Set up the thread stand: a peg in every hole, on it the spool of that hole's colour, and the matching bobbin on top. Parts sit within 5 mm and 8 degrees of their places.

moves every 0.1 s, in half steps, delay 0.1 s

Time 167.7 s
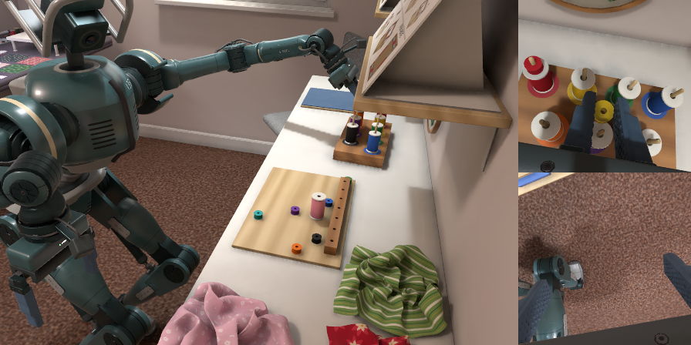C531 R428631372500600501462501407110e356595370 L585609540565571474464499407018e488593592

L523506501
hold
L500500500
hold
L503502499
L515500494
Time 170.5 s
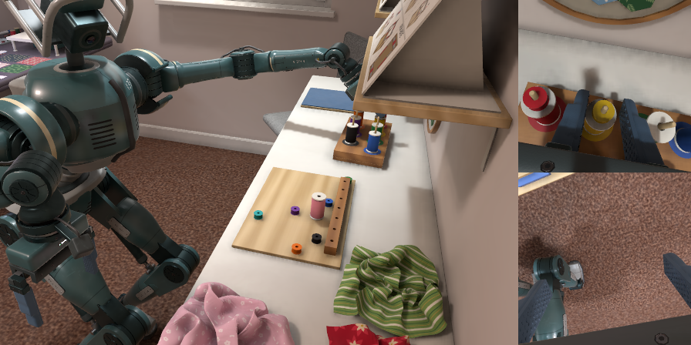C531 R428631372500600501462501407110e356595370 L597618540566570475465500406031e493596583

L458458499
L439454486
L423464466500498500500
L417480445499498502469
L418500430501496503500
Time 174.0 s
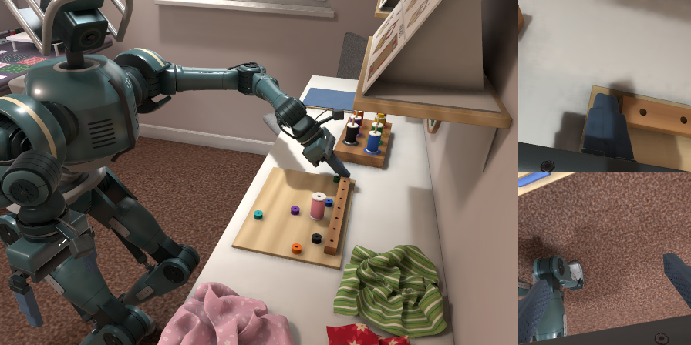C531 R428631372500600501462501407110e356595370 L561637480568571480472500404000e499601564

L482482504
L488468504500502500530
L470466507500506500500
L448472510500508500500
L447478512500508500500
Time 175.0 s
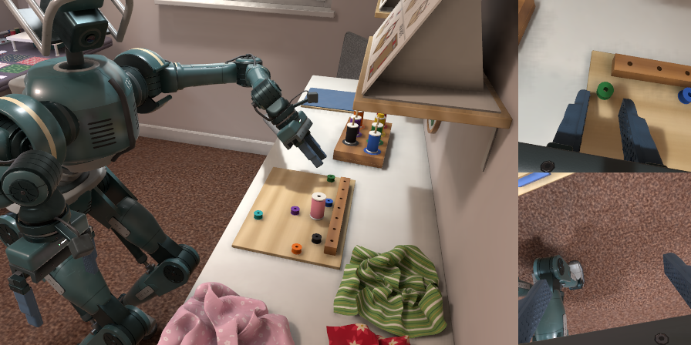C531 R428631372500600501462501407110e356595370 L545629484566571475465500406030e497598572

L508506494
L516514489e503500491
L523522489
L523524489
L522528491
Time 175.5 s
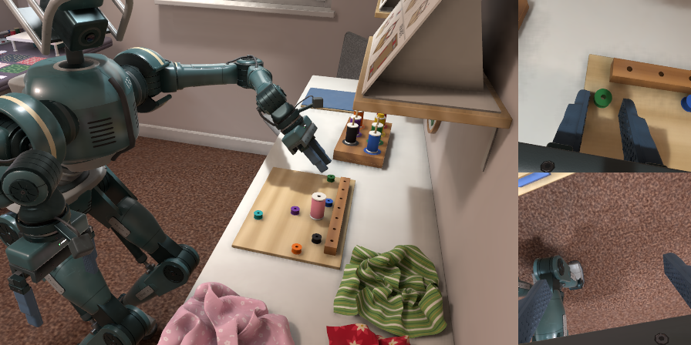C531 R428631372500600501462501407110e356595370 L549632482566571475465500406030e498599570

L522526493
L516520495
L510514495
L505508497
L504504499
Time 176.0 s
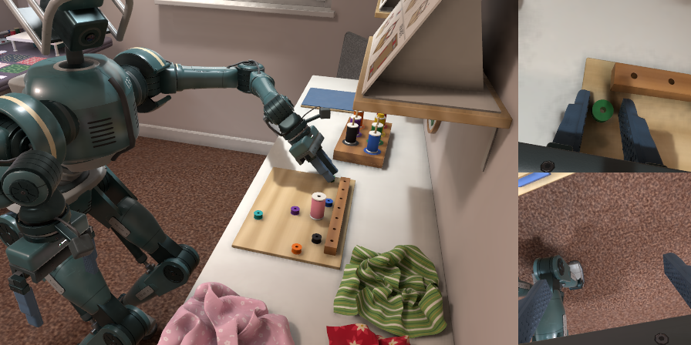C531 R428631372500600501462501407110e356595370 L553637480566571475465499406030e498602568

L502502501
hold
L500500500501500498486
L500500500
hold
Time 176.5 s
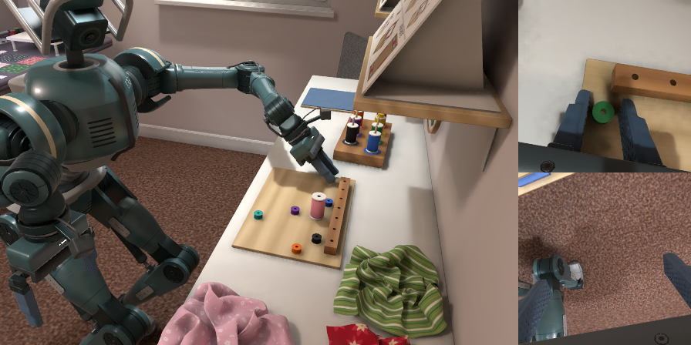C531 R428631372500600501462501407110e356595370 L553638480566571475465500406025e498602568

hold
L500500500499500502495
hold
L500500500500500500500
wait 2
L501484503
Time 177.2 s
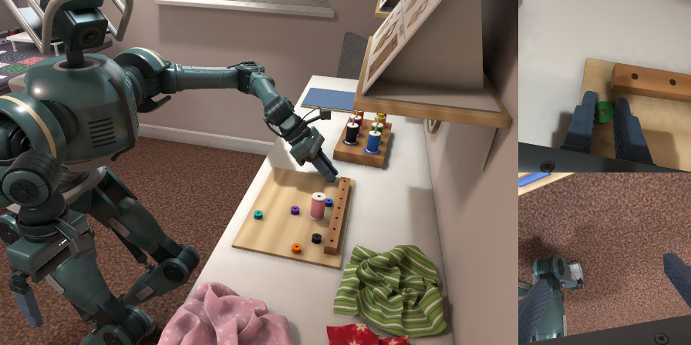C531 R428631372500600501462501407110e356595370 L553638480566571475465500406019e498602568

L506466508
L518448527
L533442551
L547446573
L554454584
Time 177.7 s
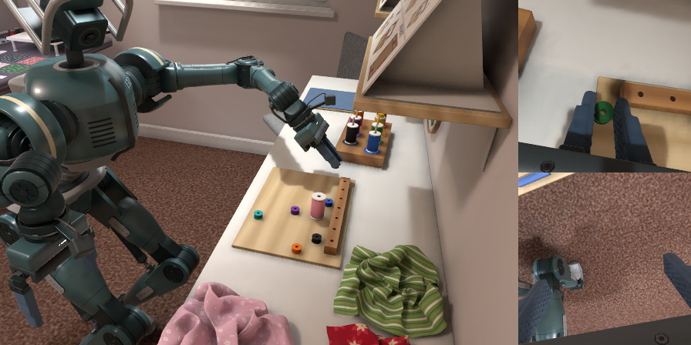C531 R428631372500600501462501407110e356595370 L557628486566571475465500406019e497598571

L557458589e482484547
L557458589e481484542
L558458589e484488535
L558462589e487492527
L559464588e489488520
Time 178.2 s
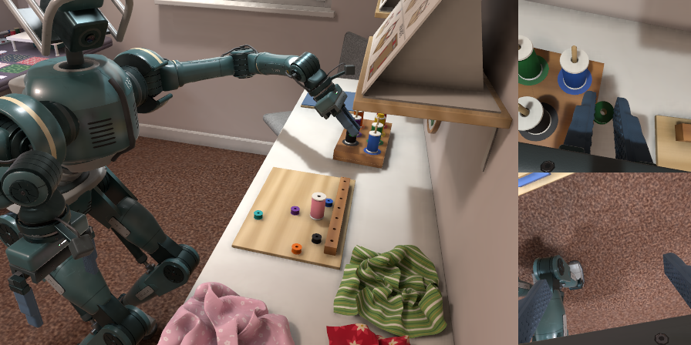C531 R428632372500600501462501407110e356595370 L572617509566571475465500406019e493595583

L558470583
L547482562
L533494541
L517500518
hold
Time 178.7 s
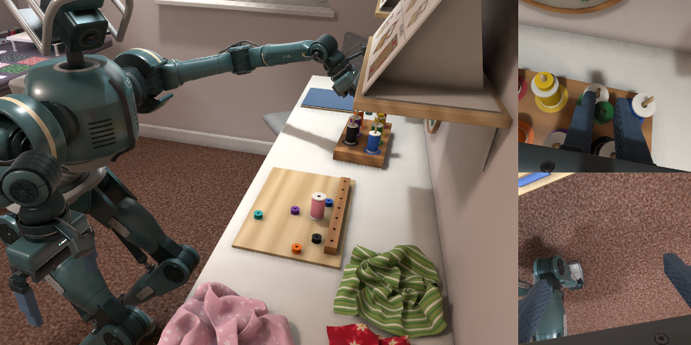C531 R428631372500600501462501407110e356595370 L585610527566571475465499407018e491593586

hold
hold
hold
L515502494
L529502489
L530502487
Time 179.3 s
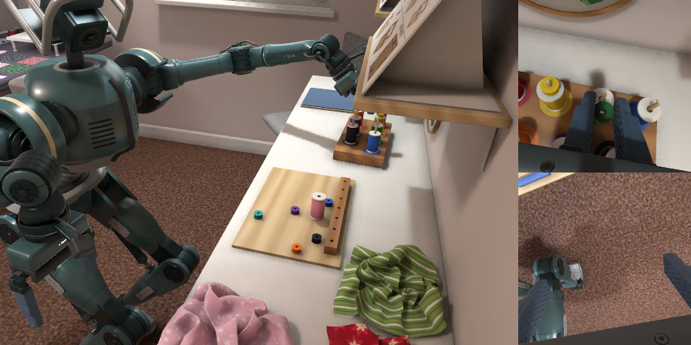C531 R428631372500600501462501407110e356595370 L587610528566571475465499406018e492593585

L520502492
L510506497
L503508499
L502512501
L500516500
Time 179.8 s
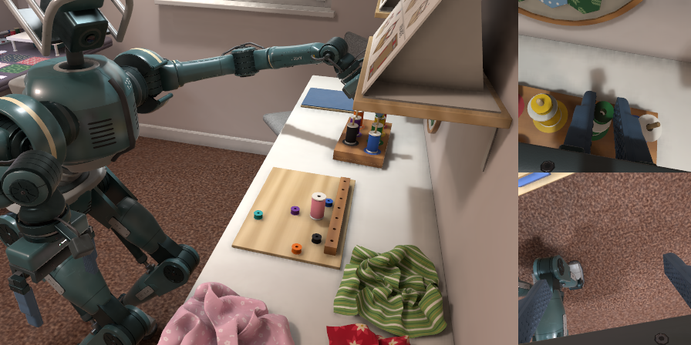C531 R428631372499600501462501407110e356595370 L591612525566571475465499406018e494593580

L500522500
L500524500
L500522500
L500516500
hold
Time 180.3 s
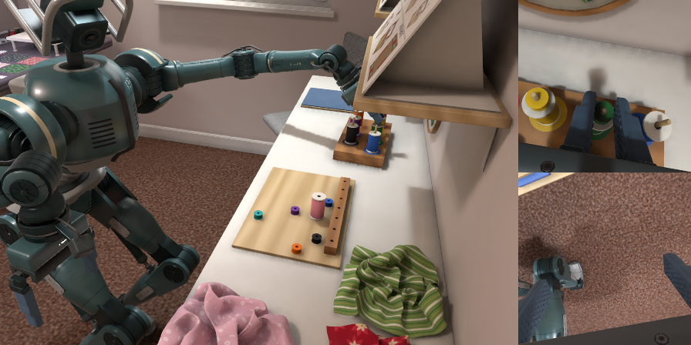C531 R428631372500600501462501407110e356595370 L591617525566571475465499406018e494595581

L500502500
hold
hold
L500502500500500500512
hold
hold
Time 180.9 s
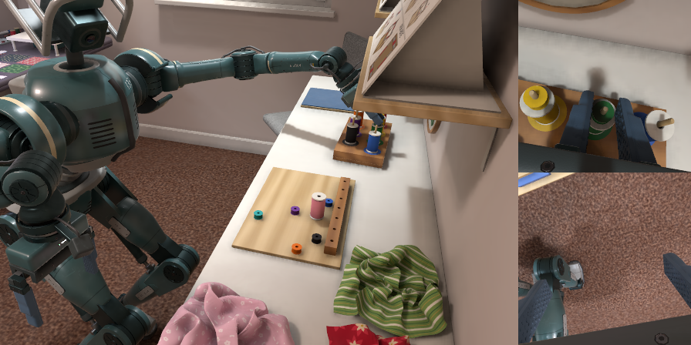C531 R428631372500600501462501407110e356595370 L591618525566571475465499406027e494596581

hold
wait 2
L490486503
L480472504
L464462494499500497500
L451464477499498497500
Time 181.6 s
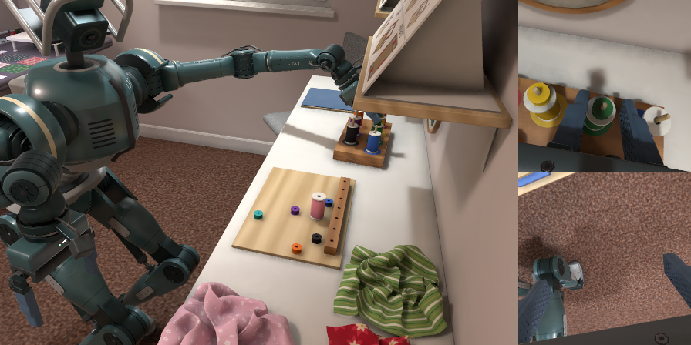C531 R428631372500600501462501407110e356595370 L589615526566571475465499406030e493595582

L439478450497498495500
L436494428498498493500
L436512415499498491500
L440518410497498490500e511500479
L442522409496498492500e514502471
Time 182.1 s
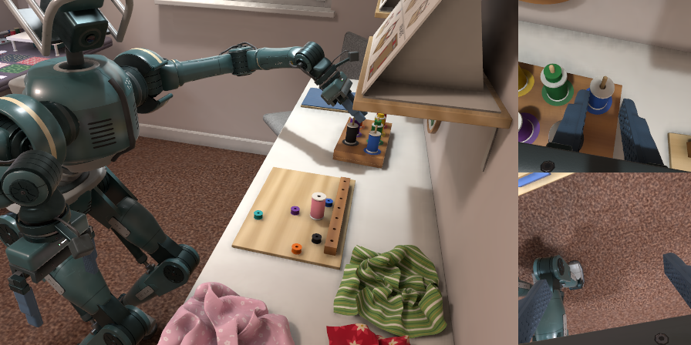C531 R428631372500600501462501407110e356595370 L574611512571566475467500406030e492594585

L442524409496498492500e517504461
L442526411496498492500
L440524408496498492500
L442524409496498492500
L442526409497498490500
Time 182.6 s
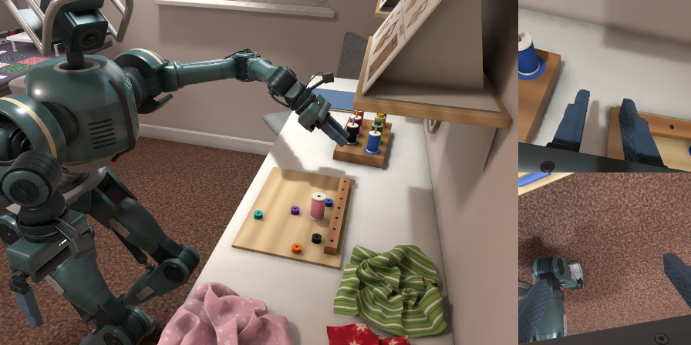C531 R428631372499600501462501407110e356595370 L559617488576560475469500405030e496596575

L443526411497498490500e517510425
L443526411499498491500e514508422
L449526413498498493500e510510415
L456530418498498493500
L473524436498498493500
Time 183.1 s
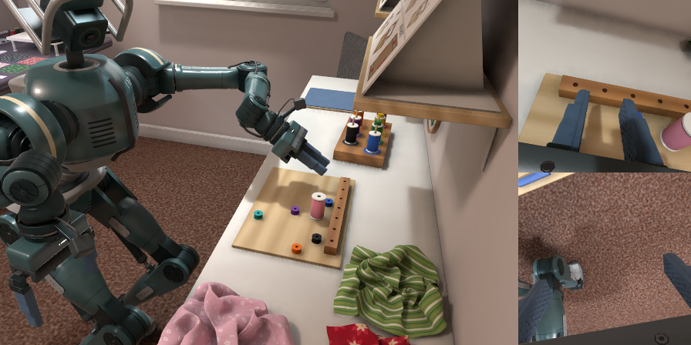C531 R428631372500600501462501407110e356595370 L544624465581553475471500404030e500599554

L489520458
L500510481
hold
hold
hold
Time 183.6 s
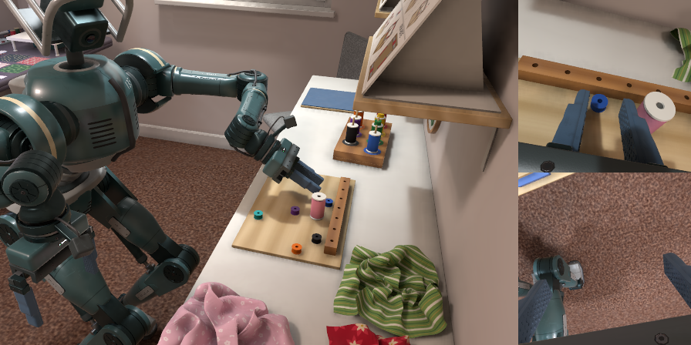C531 R428631372500600501462501407110e356595370 L540628455583550476472500404030e500601544

hold
L511512499
L520526498
L525534496
L525534494
L521528494
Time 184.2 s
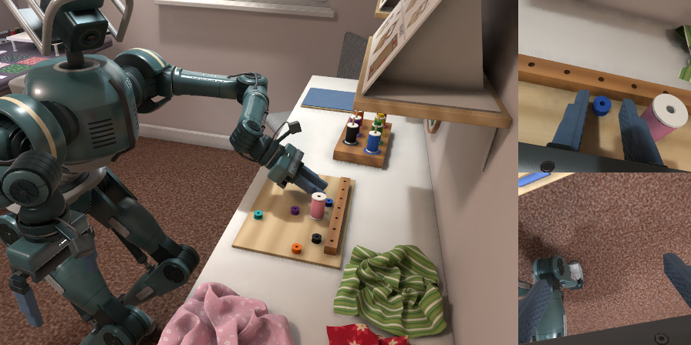C531 R428631372500600501462501407110e356595370 L543633454583550476472500404030e500604543

L516518497
L510510497
hold
hold
L500500500500500500485
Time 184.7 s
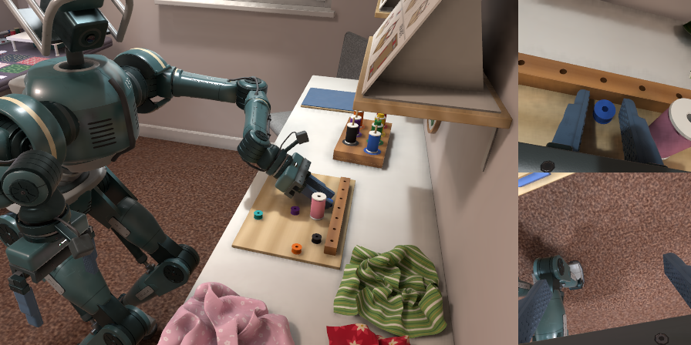C531 R428631372500600501462501407110e356595370 L547637453583550476472500404030e500606542

hold
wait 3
L500500500500500500495
hold
hold
L500484500
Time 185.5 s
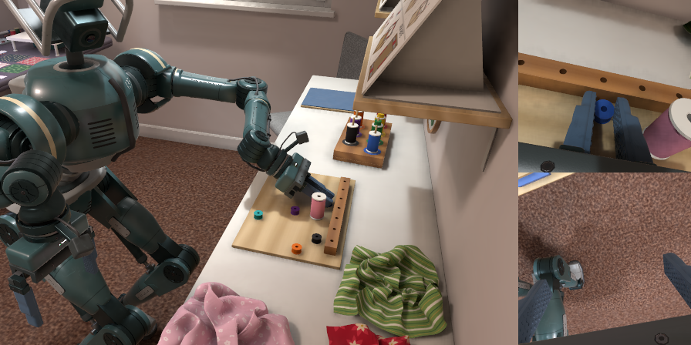C531 R428631372500600501462501407110e356595370 L547637453583550476472500404019e500606542

L503464505
L511442525
L519434549500502500500e504464550
L530440573e503468577
L537454591498504499500e495476589
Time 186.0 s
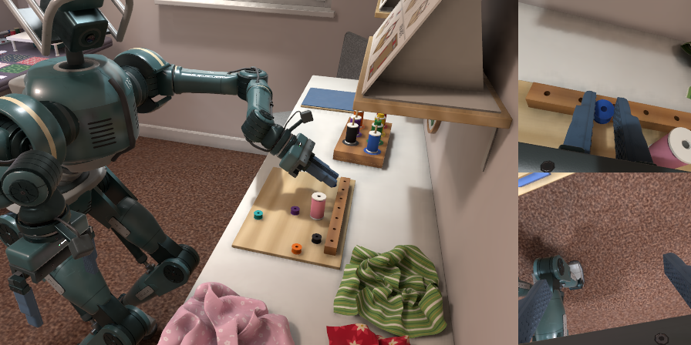C531 R428631372500600501462501407110e356595370 L550625460583550475471500404019e500601548

L543468599e489482595
L544470601500504500500
L544472599
L546472600500502500500
L548474601500502500500
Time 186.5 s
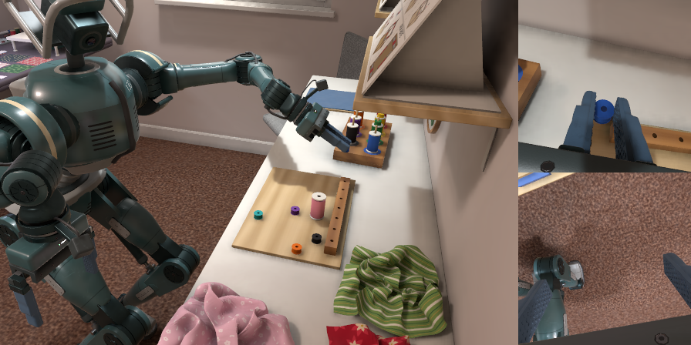C531 R428631372500600501462501407110e356595370 L561616486582550472468500405019e497597572

L549474599500504500500e471494568
L553476594e473492556
L555480588500502500500e473490548
L548490565
L534496537
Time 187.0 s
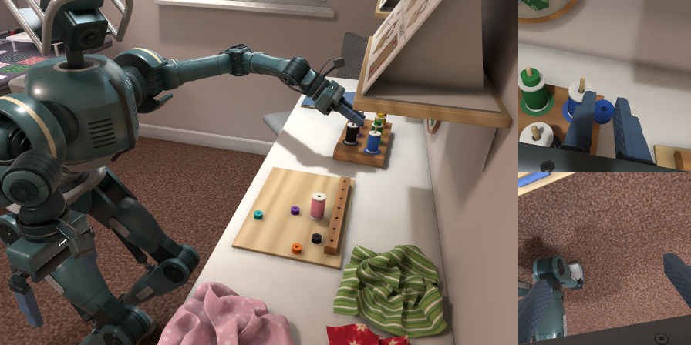C531 R428632372500600501462501407110e356595370 L575610511581550470465499406019e490595589

L518500515
L506500506
hold
hold
L519500494
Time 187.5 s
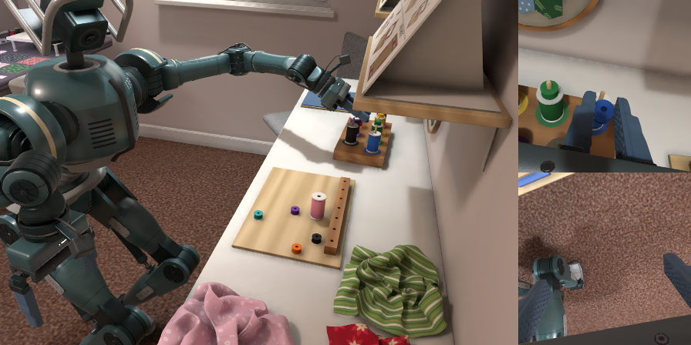C531 R428631372500600501462501407110e356595370 L578610514581550470465500406019e489595590

L536502487500502500500
L539504486
L529504491
L514504496
L503508499
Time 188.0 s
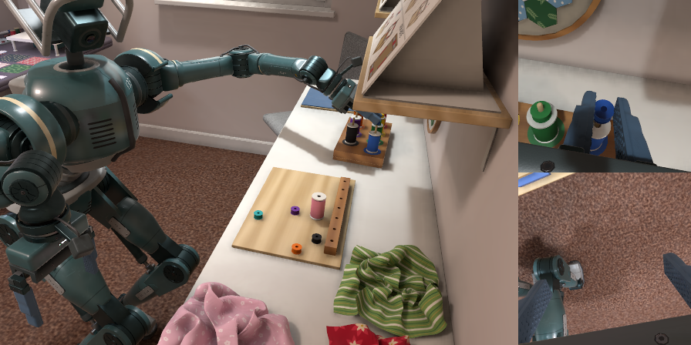C531 R428631372500600501462501407110e356595370 L586611511581550469465499406019e492595585

L500512500
L500516500
L500522500
L500526500
L500522500
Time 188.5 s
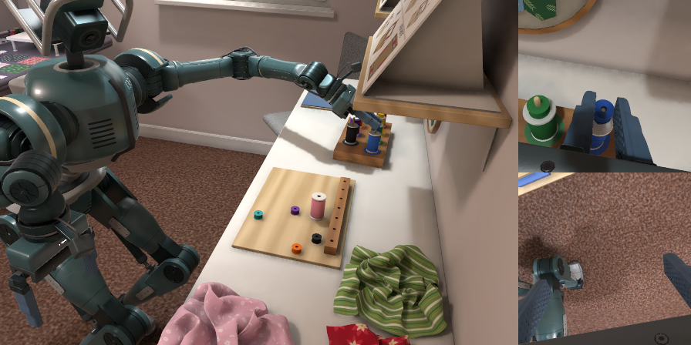C531 R428631372500600501462501407110e356595370 L586615511581550469465500406019e492597585

L500514500
hold
L500502500
hold
hold
L500502500500500500512
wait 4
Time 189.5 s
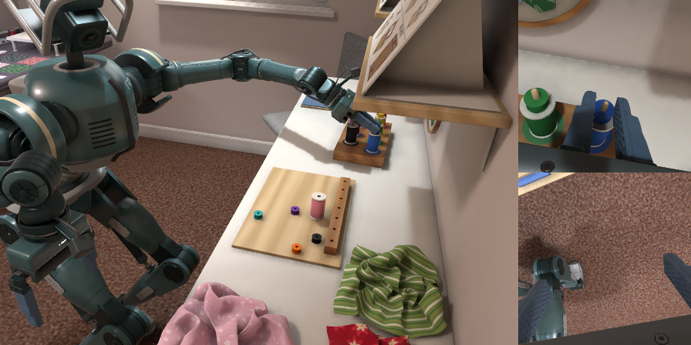C531 R428631372500600501462501407110e356595370 L586617511581550469465499406019e492598585

hold
L500498500
hold
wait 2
L489488502
L473478504
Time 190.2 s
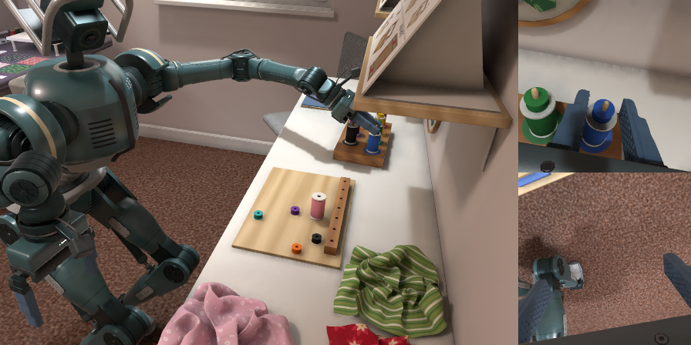C531 R428631372500600501462501407110e356595370 L586618511581550469465499406031e492598585

L453470490501502503500
L438472471501504503500
L433482443503506505500e501486496
L431496424502508507500e513484475
L432506407502510507500e520488458
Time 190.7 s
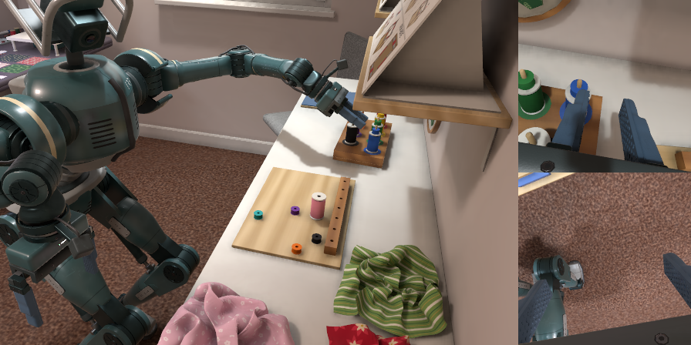C531 R428631372500600501462501407110e356595370 L573612506579552468462500407031e490596588

L438514403504510508500e524496449
L442518402504510508500e524496441
L443518405504510508500e522498442
L442518404502510507500e521494433
L440518404502510507500
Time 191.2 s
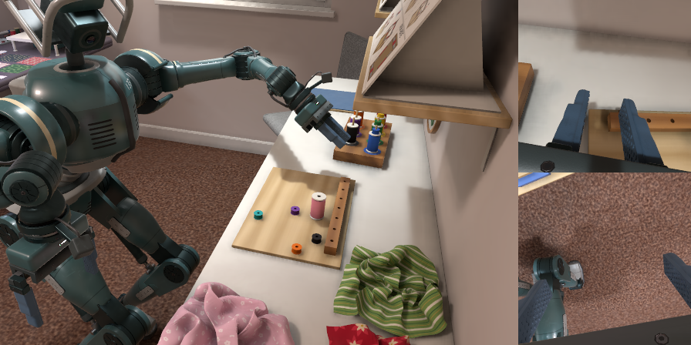C531 R428631372499600501462501407110e356595370 L557615481573558463454500411031e496594574

L439520406504510506500
L440518408504512506500
L440518408504512508500
L440516408504510508500
L437516405504510506500e500496413
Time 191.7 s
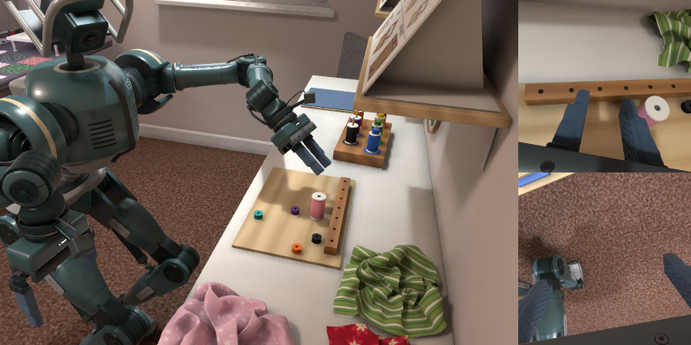C531 R428631372499600501462501407110e356595370 L541620456565563458446500416031e500593555

L435516406504510506500e495494416
L438518407504510506500e489494414
L443520407504510506500
L450520403503510505500
L461520409503508505500
